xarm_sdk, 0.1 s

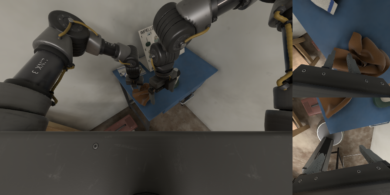R 348 -79 1026, -22 -10 -97, 59 -80 -5, 110. L 518 75 826, -1 0 -100, -6 -100 0, 36. Base. Head 0 62. Camera 115 0 1441, 47 0 -88, 0 -100 0
right.set_servo_cartesian([348.0, -78.9, 1026.3, -176.9, 13.5, 37.3])
right.set_gripper_position(850)
left.set_servo_cartesian([518.4, 75.1, 826.3, -179.9, 0.3, -3.6])
left.set_gripper_position(280)
base.move(0.0, 0.0, 0.0)
head.move(-0.1, 61.9)

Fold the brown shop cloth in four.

right.set_servo_cartesian([347.8, -78.9, 1026.5, -176.9, 13.5, 37.3])
left.set_servo_cartesian([518.5, 75.1, 820.1, -179.9, 0.2, -3.6])
